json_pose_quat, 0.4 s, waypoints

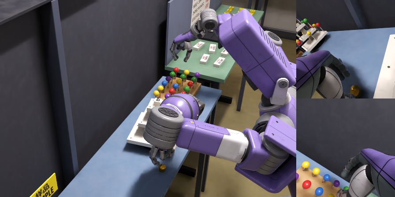R 560 -329 217, 0 0 -100, 100 0 0, 28, tips 15 25 124, 24 68 125, 6 68 125, -10 40 66. L 430 139 60, 0 -1 -100, -50 -87 1, 39, tips 15 -20 125, 24 -74 126, 7 -74 125, -10 -40 66. Camera 50 1063 980, 36 -75 -55, -90 -44 2
{"right": {"position": [0.560, -0.329, 0.217], "rotation": [0.000, 0.708, 0.706, 0.000], "gripper": 0.028, "thumb": [0.015, 0.025, 0.124], "index": [0.024, 0.068, 0.125], "middle": [0.006, 0.068, 0.125], "ring": [-0.010, 0.040, 0.066]}, "left": {"position": [0.430, 0.139, 0.060], "rotation": [0.003, 0.966, -0.259, 0.000], "gripper": 0.039, "thumb": [0.015, -0.020, 0.125], "index": [0.024, -0.074, 0.126], "middle": [0.007, -0.074, 0.125], "ring": [-0.010, -0.040, 0.066]}}

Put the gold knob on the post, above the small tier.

{"right": {"position": [0.559, -0.329, 0.217], "rotation": [0.000, 0.709, 0.705, 0.004], "gripper": 0.029, "index": [0.024, 0.069, 0.126], "middle": [0.007, 0.068, 0.125]}, "left": {"position": [0.430, 0.139, 0.049], "rotation": [0.004, 0.965, -0.261, 0.000], "gripper": 0.040, "thumb": [0.015, -0.019, 0.125], "index": [0.023, -0.074, 0.125], "ring": [-0.010, -0.041, 0.065]}}
